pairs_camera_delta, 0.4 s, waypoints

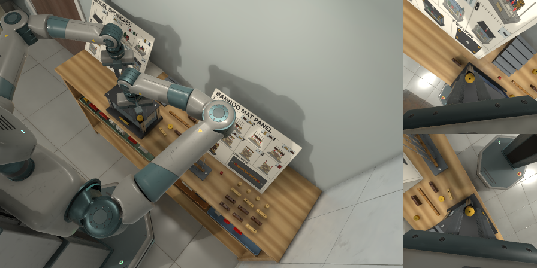R -267 -71 1120, -9 44 89, -98 13 -17, 34. L -360 -255 1204, -9 44 89, 99 -8 14, 26. Base. Camera 1141, 9 -44 -89

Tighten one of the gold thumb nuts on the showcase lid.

R: position x=+0 y=+0 z=+0 rotation rx=+2.0 ry=-10.4 rz=-21.8 | L: position x=+0 y=+0 z=+0 rotation rx=-5.3 ry=+26.6 rz=+53.5 grip=-8 | base forward=+0 left=+0 turn_left=+0.0
